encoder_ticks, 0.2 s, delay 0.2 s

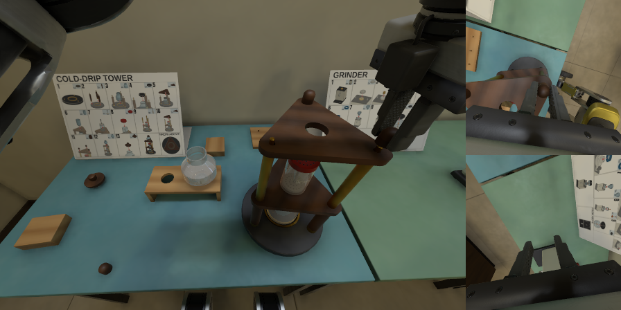R joints 129 64 -112 76 -87 110 -80, 439 -482 347, -1 -17 -99, 100 -4 0, 38. L joints 121 -18 -85 70 -62 85 7, 302 -212 348, 2 -17 -98, -99 -10 0, 21. Torso joints 341. Base. Head 0 46. Camera 120 0 495, 69 0 -72, 0 -100 0
3519,2774,774,2917,1057,3294,1141,38,3426,1842,1080,2850,1345,3012,2127,21,341,0,0,2048,2048,2571

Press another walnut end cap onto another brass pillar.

3517,2772,774,2913,1057,3293,1139,38,3399,1845,1055,2882,1326,2979,2141,0,341,0,0,2048,2048,2572
